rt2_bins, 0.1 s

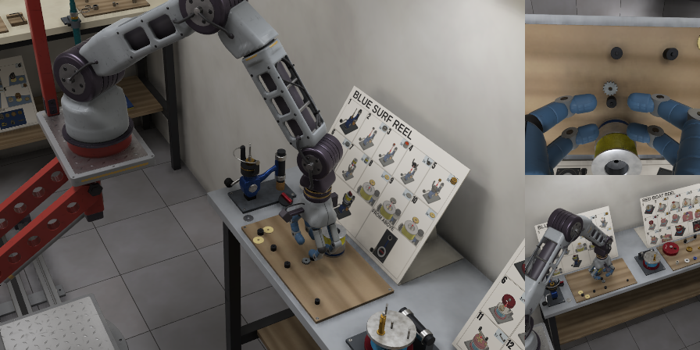R 573 -503 34, 0 1 -100, -4 100 1, 30, tips 18 -23 131, 18 23 130, -18 23 131, -18 -23 130. Base. Camera -119 -1538 1105, 39 72 -58, 88 -47 1

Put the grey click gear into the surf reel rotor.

0 128 128 127 128 128 128 195 128 128 128 128 128 128 128 128 128 128 128 128 128 128 128
